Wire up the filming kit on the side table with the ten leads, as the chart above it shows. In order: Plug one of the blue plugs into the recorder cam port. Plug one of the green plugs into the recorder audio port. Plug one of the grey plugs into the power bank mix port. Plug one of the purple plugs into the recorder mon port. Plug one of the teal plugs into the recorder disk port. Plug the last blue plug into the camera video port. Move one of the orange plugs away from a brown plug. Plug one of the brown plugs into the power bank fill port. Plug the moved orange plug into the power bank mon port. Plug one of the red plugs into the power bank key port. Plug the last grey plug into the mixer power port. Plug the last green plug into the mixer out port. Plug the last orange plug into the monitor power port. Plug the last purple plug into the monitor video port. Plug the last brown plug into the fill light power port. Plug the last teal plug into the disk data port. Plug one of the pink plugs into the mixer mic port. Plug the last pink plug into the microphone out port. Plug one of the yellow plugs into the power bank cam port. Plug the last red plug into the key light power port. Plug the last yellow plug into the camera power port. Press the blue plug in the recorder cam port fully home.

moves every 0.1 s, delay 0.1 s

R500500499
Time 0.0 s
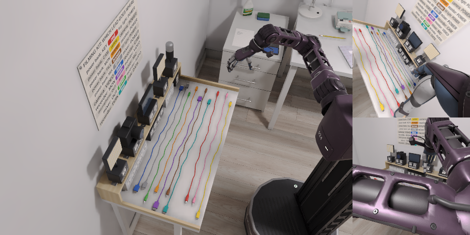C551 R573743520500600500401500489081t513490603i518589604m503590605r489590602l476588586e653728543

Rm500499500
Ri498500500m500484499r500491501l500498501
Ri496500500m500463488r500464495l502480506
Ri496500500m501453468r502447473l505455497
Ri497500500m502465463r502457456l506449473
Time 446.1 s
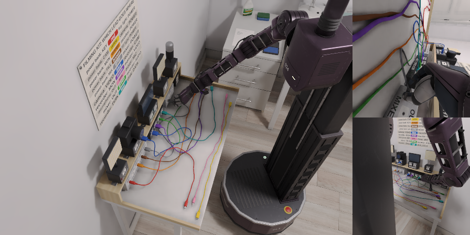C551 R499807526424560524470500405010t512523604i512555606m506536562r492534556l482533549e589740554

Rt500504500i501493499
Rt500504500i501493499
Rt500504500i501494500
Rt500504500
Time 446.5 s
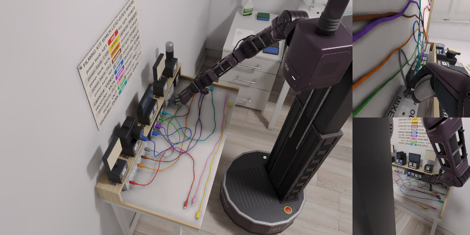C551 R499807526424560524470500405001t513528604i514547605m506536562r492534556l482533550e589740554

Rt500499500i501495500
Rt501504499i501495498
Rt501511496i502489495m500500498r500500498l500500498
Rt501517495i502486494m500500497
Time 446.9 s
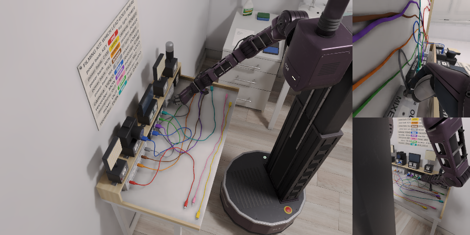C551 R499807526424560524470500405000t513528605i514544605m506536562r492534556l482532550e589740554

Rt501513496i502488495r500500497l501500498
Rm500500497l501500498
Rm500500497r500500498
Rr500500498l500500498
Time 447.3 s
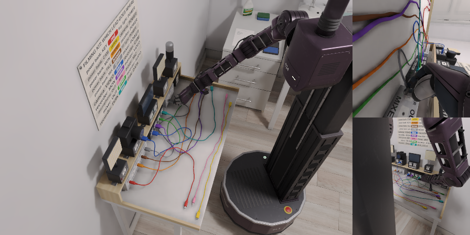C551 R499806526424560524470500405000t513530604i516545606m506536557r492534552l483533547e589740554

Rm500500497r500500498l500500498
hold
Rm500500497r500500498l500500498
hold
hold
Rm500501499r500500498l501499501
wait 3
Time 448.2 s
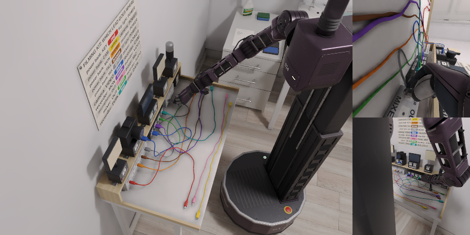C551 R499806526424560524470500405000t513530604i516545606m506537553r492533548l483532545e589740554

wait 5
R499499499498501501500
R498498499496502502500
R497497499495503502500
R496496499495503502500
R495497499495503502500
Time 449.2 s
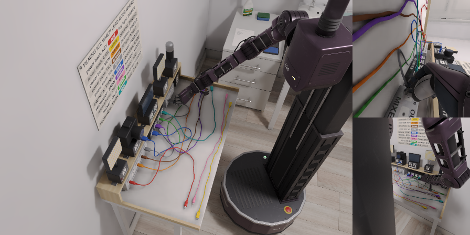C551 R498806525423560523467494406000t513530604i517545606m506537553r492533548l483532545e591741552

R495497499495503502500
hold
hold
hold
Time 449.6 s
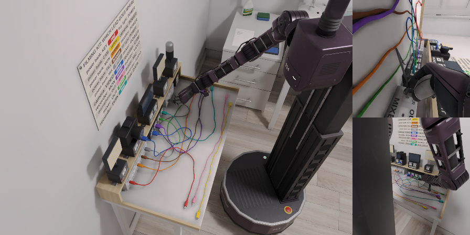C551 R498805525423560521465488407000t514530604i517544606m506537553r492533548l483532545e591742551

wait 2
R495498501499499501500
R494498501498499501500
R493498502497498501500
R492499502497498501500l500500501
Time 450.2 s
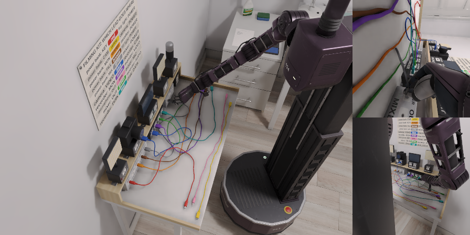C551 R498805525422560518467485407000t514530604i517544606m506537553r492533548l483532545e591742551

R491499502498498501500
R491498502498499501500
R491498502499499501500
hold
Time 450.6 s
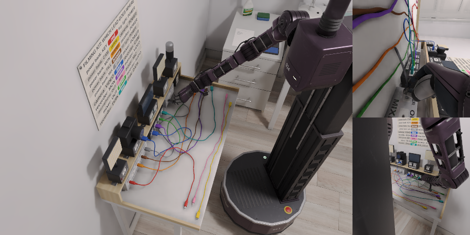C551 R497805525422560515469482407000t515530604i517544605m506537553r492534548l482532546e589742551

Rt498510497
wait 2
R491499502
R490499503501499501500
R489498503
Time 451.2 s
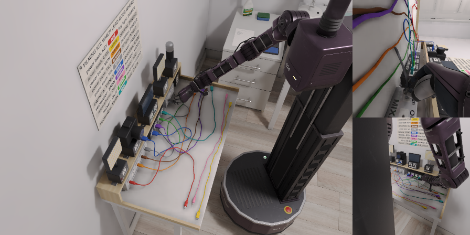C551 R497805525422560514469483406000t515530604i517544605m506537553r492534548l482532546e589741551

R488498503502499500500
R488498503
R487498504502499501500
hold
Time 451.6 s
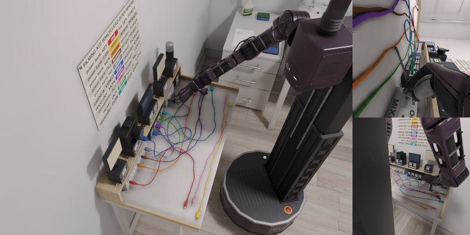C551 R497805525422561514471484406000t516530604i517544605m506537553r492534548l482532546e588741552

hold
hold
hold
hold
R494499501t496492501i497510500m500499509r500500507l500501503
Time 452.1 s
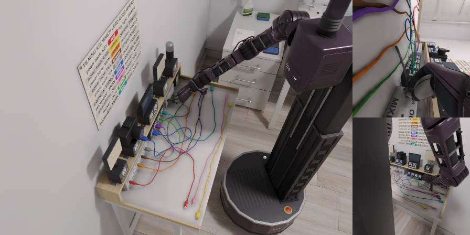C551 R496805525421560514472485405000t516531604i517545606m506537553r492534548l482532546e587740552

R496500501500500500500t495491500i495513499
R499502500t494490501i495514499l500500502
R503502498t495492500i495511499m500501503l500500501
R507498496t500499500i499501500l500500501
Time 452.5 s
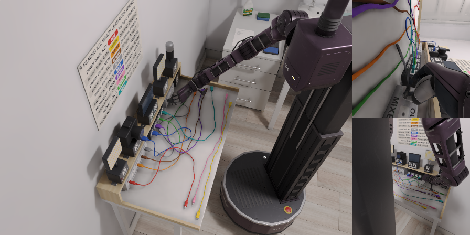C551 R496806525422560514471485405013t511522604i512559604m506536562r492533555l482532548e588741552

R507492497t501502500i500496501
R509487497t502503500
R512482496500501500500l500501501
R518476495500508500500i500498500
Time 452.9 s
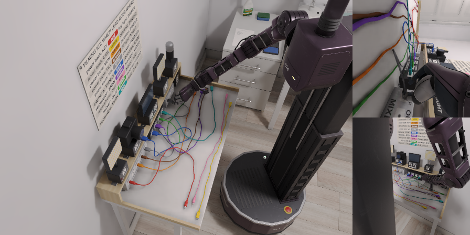C551 R500801524422560515471485405010t512524604i512555606m506537562r492534555l482532549e592739557

R521473497501517499500l500500501
R521479505502525498500
R517488515502529497500
R513497520501531497500
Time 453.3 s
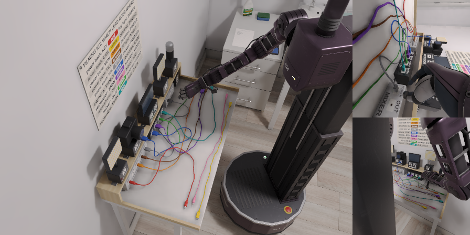C551 R507793526429562534448487416009t512524604i513554606m506537562r492534555l482533550e604742556

R511501521501532497500e523524453
R510503519501533497500e515521448
R510503518501533497500e505516452
R509504517500533496500e495510464
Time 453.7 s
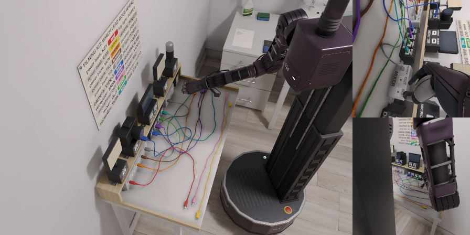C551 R513794537458564564413492451009t512524604i513554606m506537562r492534555l482533550e615753535

R508505517500532496500e486505479
R507506519500532497500e479502490
R507506520499532497500e474499497
R508507521499532497500e473498496
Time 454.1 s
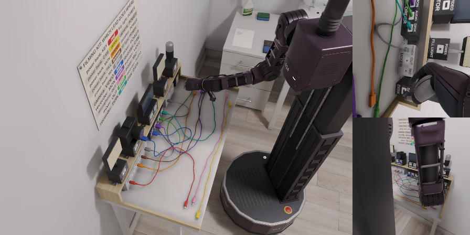C551 R518796546493567574400496494009t512524604i513554606m506537562r492534555l482533550e608754530

R509508522499532497500e474499489
R510511522498528498500
R509513520498522499500
R506513513499513499500
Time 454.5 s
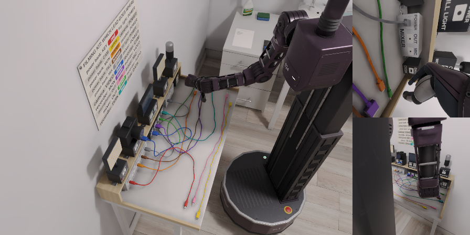C551 R523801555524568569406499533009t512524604i513554606m506537562r492534555l482533550e599753526

R503511505
R502506501
R501502499500500500500
hold
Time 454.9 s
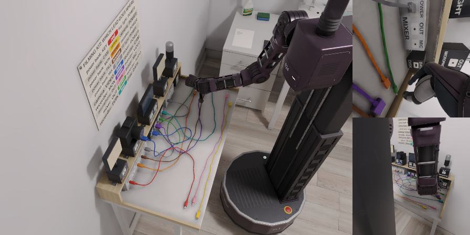C551 R524804556528568568407500538009t512524604i513554606m506537562r492534555l482533550e598753525

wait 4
R499499499
hold
hold
hold
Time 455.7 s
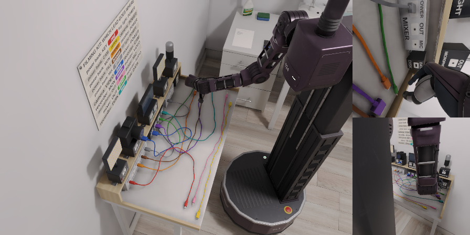C551 R523804556528568568407500538009t512524604i513554606m506537562r492534555l482533550e597753525

R502504505
R504509510
R504514511500501499500
R503517508
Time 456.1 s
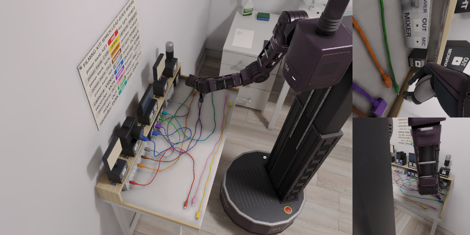C551 R524806559528568568407500538009t512524604i513554606m506537562r492534555l482533550e598753526

R502515504500501499500
R501511501
R500507499
R500506499
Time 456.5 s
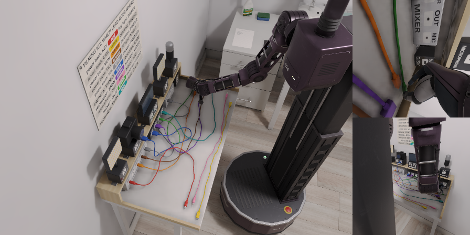C551 R525812561529568567408501539009t512524604i513554606m506537562r492534555l482533550e595752526

hold
hold
R501500499
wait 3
R500500500
R500501500
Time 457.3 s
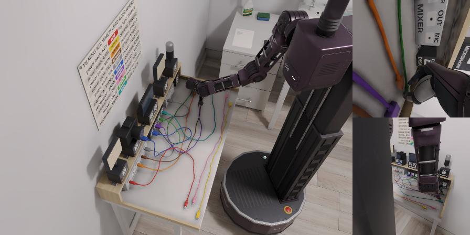C551 R525813561529568567408502539009t512524604i513554606m506537562r492534555l482533550e594752526

hold
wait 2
Rt500504500i501494500
hold
Rt500504500i501494500
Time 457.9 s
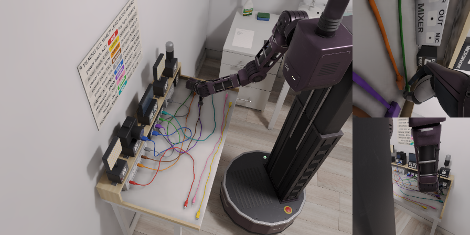C551 R525814561529568567408501539006t512526604i513552606m506537562r492534555l482533550e594752526

Rt500504500i501493499
Rt500504500i501493499
Rt500503499i501494498
Rt501511496i502487495m500500498r499501499l500500498
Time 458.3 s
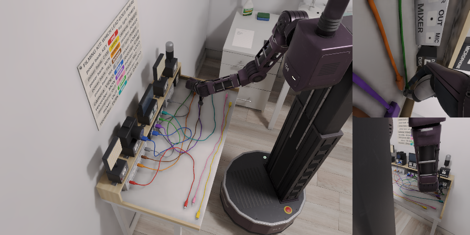C551 R525814561529568567408501539002t512528605i513549606m506537562r492534555l482533550e594752526

Rt502518493i503481492m500500497r500500497l501500498
Rt501512496i502489496
Rt501510497i501490496m500500497r500500498l501501498
Rt503511496i500488495r500500498l501500498
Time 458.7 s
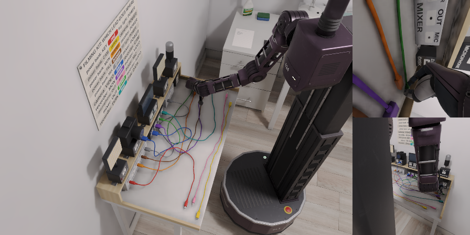C551 R525813561529568567408501539000t512529604i515547606m506537559r492534553l483533548e594752526

R500501499t503512496i502486495m500500498l502498500
Rl501498500
Ri502487495l501498501
hold
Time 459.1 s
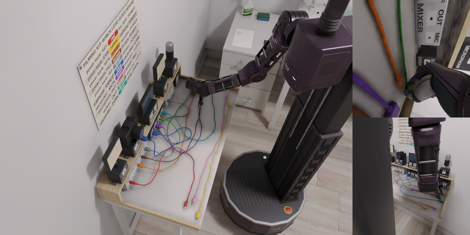C551 R525813561529568567408501539001t512529604i515547606m506537557r492534551l484531547e594752526

hold
Rt502513496
hold
hold
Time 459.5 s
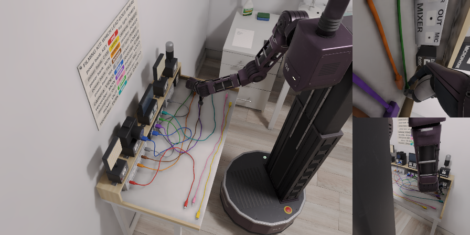C551 R525813561529568568408501539000t512529604i515547606m506537557r492534551l484530548e594752526

hold
hold
R500497498
R500492498499499500500
R499484496500494500500
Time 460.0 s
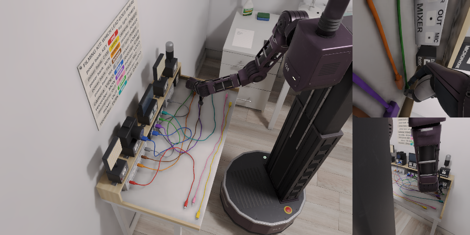C551 R525813561529568567408501539000t512529604i516547606m506537557r492534551l484530548e595752526

R497478492500488500500
R496476486500479500500
R495478483500471501500
R495480481501467501500
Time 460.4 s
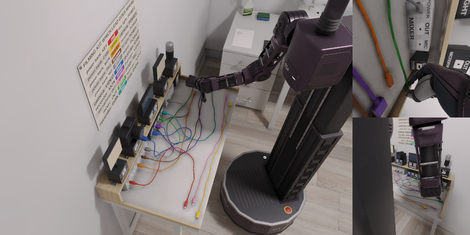C551 R523804557514568572402502518000t512529604i516547606m506537557r492534551l484530548e605753532

R495483481501466501500
R495486481500466500500e518485543
R495488482500465500500
R494490483500465500500
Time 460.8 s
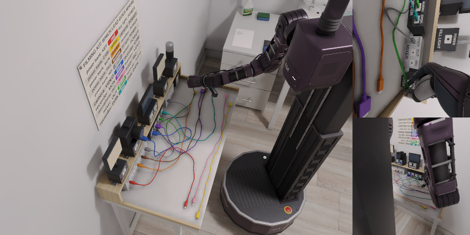C551 R520797549479568570404501470000t512529604i516547606m506537557r492534551l484530548e613748548

R493493482499466500500
R492495481499466500500
R491498480500465500500
R488501479500465500500
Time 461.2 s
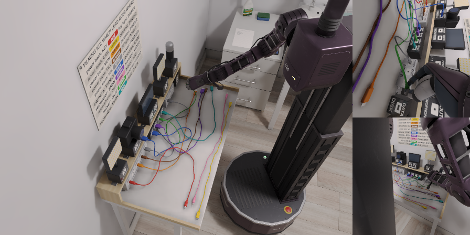C551 R516795541448568552430501429000t512529604i516547606m506537557r492534551l484530548e609738564

R486505480499468500500
R482507485499474500500
R479508492500481500500
R481506499500490500500
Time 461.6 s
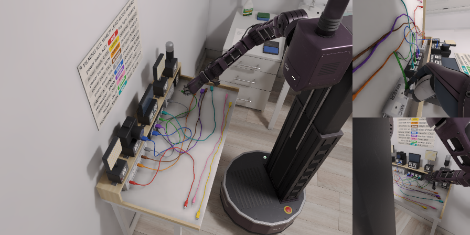C551 R511797533432568529461500408000t512529604i516547606m506537557r492534551l484530548e598731569

R487504502
hold
R499500500
hold
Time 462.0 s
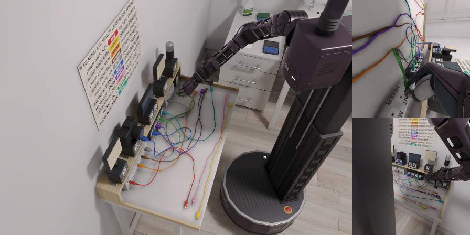C551 R505799533430568523469500405000t512529604i516547606m506537557r492534551l484530548e590729568

hold
hold
Rt502505499i499494498m499500505r500500504l499502502
Rt502511496i500488495m500500502r499501502l499502501
Rt502517494i501483492m500500499r499501499l500501499
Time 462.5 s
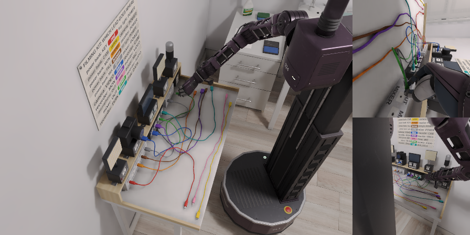C551 R505799533430568523469500405001t512528604i515547606m505537560r492533553l483531549e590729568

Ri502483493
Rt503517494m500500497l501500498
Rm500500497r500500498l501500498
hold
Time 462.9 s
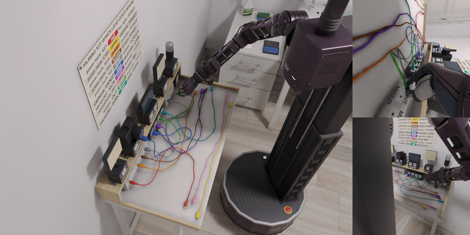C551 R505799533430568523469500405000t509530604i518546606m505537557r491534551l483532547e590729568

Rt507515495m500500498r500500498l500500498
hold
Rm500500498r500501498l501499501
Rt507516494
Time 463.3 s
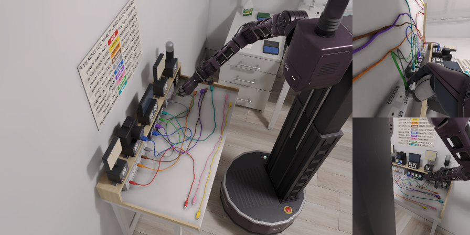C551 R505799533430568523469500405000t510530604i518546606m506537554r492534549l483532545e590729568

hold
Rt506516494
Ri499483492
hold
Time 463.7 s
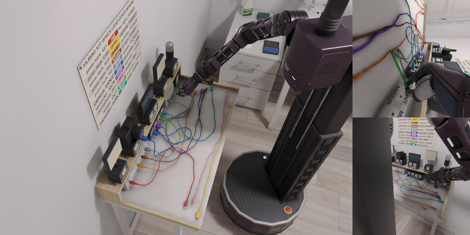C551 R505799533430568523469500405000t510530604i517546606m506537553r492535548l483531546e590729568

hold
hold
hold
hold
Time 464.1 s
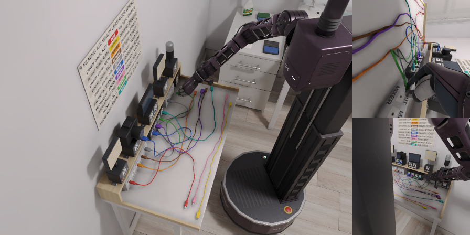C551 R505799533430568523469500405000t510530604i515546606m506537553r492535548l483531546e590729568

R497505499500505500500
R495511499500510500500
R494515498500513500500
R493514499500513500500
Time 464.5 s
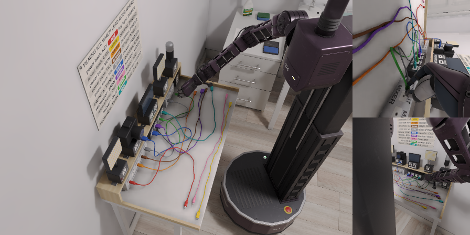C551 R503802533433568530459500409000t510529604i515546606m506537553r492535548l483531546e592734563

R494510500500509500500
R494505501501505500500
hold
hold
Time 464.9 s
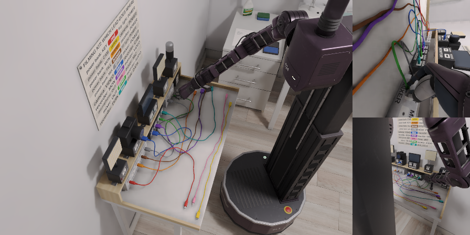C551 R501805534436568537451500413000t510529604i515546606m506537553r492535548l483531546e592738558

hold
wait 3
R500500500500498501500
R499500501499497501500
R497499501
